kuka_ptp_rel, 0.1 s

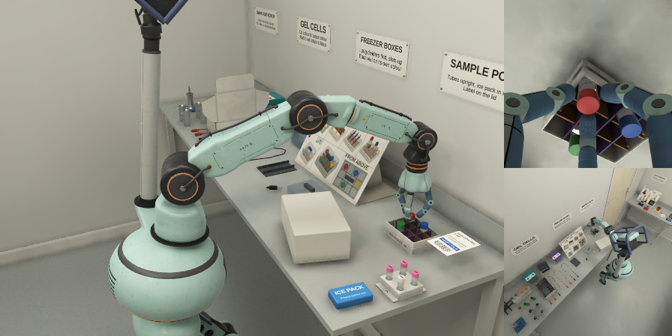R joints 14 51 53 1 67 70, 626 -167 58, 0 -2 -100, 9 -100 2, 29, tips 0 -23 146, 20 11 147, -20 11 146. Torso joints 259. Base. Camera -263 -1127 813, 33 84 -43, 93 -38 -4

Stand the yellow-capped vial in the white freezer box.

GRIP(31.5)
